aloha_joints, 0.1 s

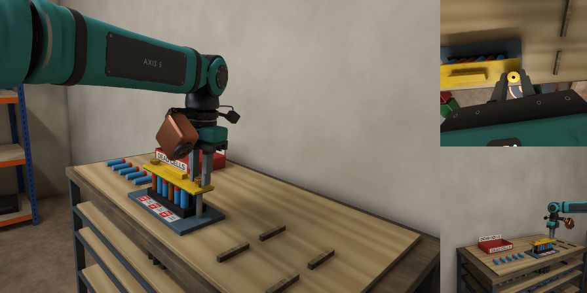R joints 19 -15 111 0 84 -169, 480 -147 124, -1 0 -100, -50 -86 0, 26. Base. Camera -169 -297 377, 95 16 -26, 18 -98 5
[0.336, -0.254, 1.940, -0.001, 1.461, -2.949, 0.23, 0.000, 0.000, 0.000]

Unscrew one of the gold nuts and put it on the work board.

[0.337, -0.253, 1.934, -0.001, 1.466, -2.950, 0.16, 0.000, 0.000, 0.000]
